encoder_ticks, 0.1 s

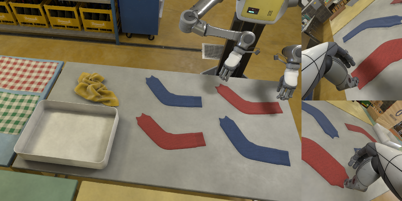R joints 66 45 -77 125 39 -104 117, 591 -127 102, 0 -1 -100, 88 -47 0, 38, tips 14 25 134, 25 78 135, 6 79 135, -11 81 131. L joints 58 51 -68 119 35 -84 86, 645 156 102, 0 0 -100, -99 -10 0, 35, tips 15 -28 133, 24 -77 135, 6 -80 135, -11 -81 131. Torso joints 715. Base. Camera 1624 -324 1065, -60 -16 -79, -27 96 1
2795,2566,1172,3474,2497,861,3384,38,14,25,134,25,78,135,6,79,135,-11,81,131,2707,2630,1279,3403,2441,1090,3025,35,15,-28,133,24,-77,135,6,-80,135,-11,-81,131,715,0,0,2048

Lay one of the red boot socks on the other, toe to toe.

2781,2556,1159,3461,2475,870,3386,42,14,22,134,25,80,136,6,80,136,-11,80,131,2690,2626,1271,3394,2414,1102,3027,41,14,-22,134,25,-80,135,6,-79,136,-11,-81,131,714,0,0,2048
